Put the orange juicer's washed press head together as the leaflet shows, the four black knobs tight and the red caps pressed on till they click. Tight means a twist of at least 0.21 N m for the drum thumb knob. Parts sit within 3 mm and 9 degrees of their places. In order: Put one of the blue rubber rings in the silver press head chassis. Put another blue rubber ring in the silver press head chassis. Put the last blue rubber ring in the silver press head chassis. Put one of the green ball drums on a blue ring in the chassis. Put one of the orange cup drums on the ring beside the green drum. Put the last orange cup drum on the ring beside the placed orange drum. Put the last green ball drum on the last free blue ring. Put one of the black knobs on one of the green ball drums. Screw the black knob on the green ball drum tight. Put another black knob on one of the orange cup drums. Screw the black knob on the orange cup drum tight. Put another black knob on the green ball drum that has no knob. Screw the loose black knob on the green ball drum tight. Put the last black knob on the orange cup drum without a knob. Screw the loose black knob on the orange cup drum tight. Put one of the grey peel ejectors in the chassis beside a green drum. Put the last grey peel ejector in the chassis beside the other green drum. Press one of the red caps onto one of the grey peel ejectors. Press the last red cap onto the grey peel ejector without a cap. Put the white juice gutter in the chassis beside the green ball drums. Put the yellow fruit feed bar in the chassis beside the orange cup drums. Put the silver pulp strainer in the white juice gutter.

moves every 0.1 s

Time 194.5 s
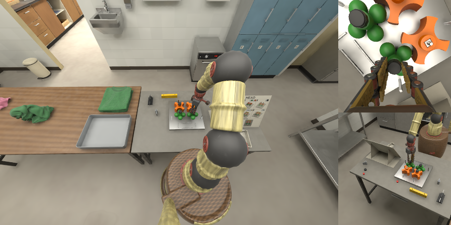C557 R554706390500600500560500580029e546556323

R500498498500560500500
R500498499500560500500
R500498499500560500500
R500498499500560500500
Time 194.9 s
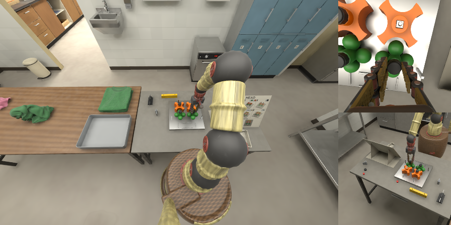C557 R554706390500600500598500520029e546556323

R500498499500560500500
R500498499500560500500
R500498499500560500500
R500498499500560500500
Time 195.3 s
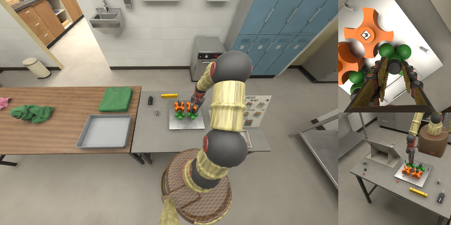C557 R554706390500600500573500432029e546556323

R500498499500559500500
R500498499500559500500
R500498500500560500500
R500498500500561500500
